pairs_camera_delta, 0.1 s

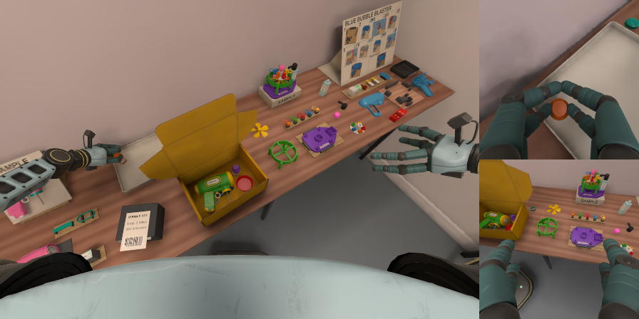R 384 -30 482, -49 -19 85, 77 -56 32, 112, tips 19 -66 131, 19 66 131, -19 66 131, -19 -66 131. L -492 -33 762, 17 -20 96, 97 21 -13, 0, tips 19 8 127, 19 -4 126, -19 -16 130, -19 17 130. Base. Head 0 60. Camera 710, 0 -50 -87

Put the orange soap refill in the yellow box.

R: position x=+0 y=+0 z=+0 index index_x=+0 index_y=+0 index_z=+0 middle middle_x=+0 middle_y=+0 middle_z=+0 | L: position x=+0 y=-1 z=-2 thumb thumb_x=+0 thumb_y=-2 thumb_z=+0 index index_x=+0 index_y=+3 index_z=-1 middle middle_x=+0 middle_y=+16 middle_z=-7 ring ring_x=+0 ring_y=-16 ring_z=-6
